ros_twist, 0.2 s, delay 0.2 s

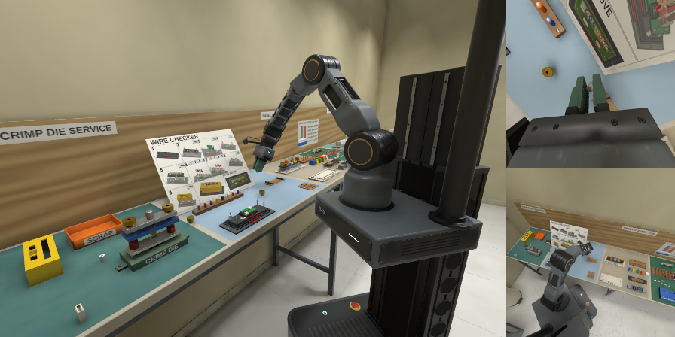R 315 -407 93, 43 10 -90, 23 -97 0, 11. Base. Camera 539 588 366, -19 -95 -26, -98 21 -3

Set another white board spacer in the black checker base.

twist: {linear: {x: 0.042, y: 0.239, z: -0.002}, angular: {x: 0.00, y: -0.01, z: 0.44}}
gripper: {position: 0.008}
cmd_vel: {linear: {x: 0.000, y: 0.000}, angular: {z: 0.00}}
